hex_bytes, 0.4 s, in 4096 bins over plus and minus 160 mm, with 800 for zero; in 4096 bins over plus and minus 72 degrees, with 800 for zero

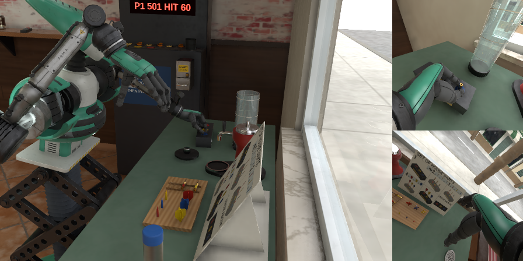R -125 263 858, 0 100 0, 99 0 -16, 96, tips 15 -12 123, 21 106 124, 4 106 125, -13 107 122, -28 104 102. L 51 606 1563, 51 70 -51, -73 3 -68, 0, tips 17 -35 124, 16 -56 126, 6 -44 65, -10 -42 57, -22 -41 52. Base. Camera 669, 1 36 93, 100 -2 0

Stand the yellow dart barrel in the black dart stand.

800800800800800800000800800800800800800800800800800800800800800800A098F374A7F876B864DE57EE8387FE7F57947FE8017FF83B80E82883A80680B839800800800
